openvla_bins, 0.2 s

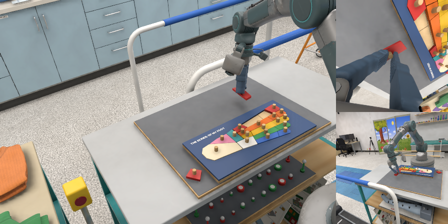R 276 -84 1156, 2 92 39, -38 37 -85, 11. Base. Camera 1508, -11 -81 -58

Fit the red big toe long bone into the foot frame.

130 136 109 136 173 160 24 128 128 128
